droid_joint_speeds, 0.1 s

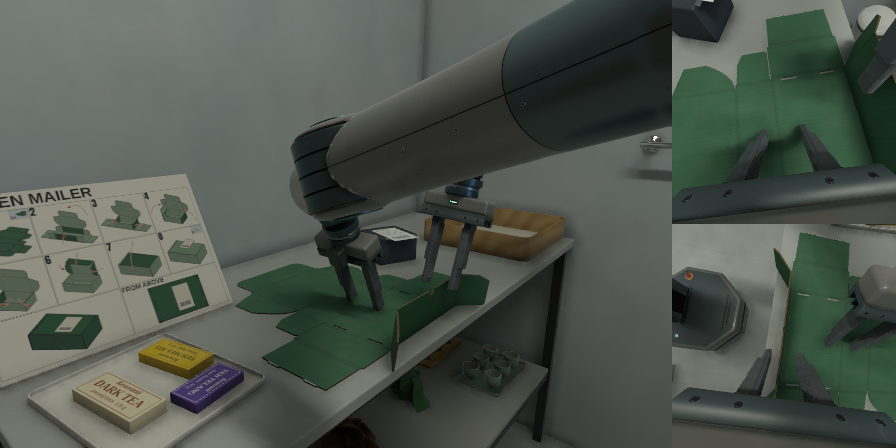R joints 79 48 -101 111 80 -60 -26, 556 -187 844, 6 26 -96, 100 0 6, 45. L joints 70 0 -91 50 92 -58 -45, 702 -137 779, 0 -41 -91, -100 0 0, 59. Torso joints 734. Base. Camera 160 586 1161, 63 -74 -24, -76 -65 1

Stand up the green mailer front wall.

[-0.02, -0.04, -0.04, -0.01, -0.06, 0.04, 0.05, 0.64, 0.01, 0.00, 0.00, 0.01, 0.00, 0.00, 0.01, 0.53, -0.003, 0.000, 0.000, 0.00]
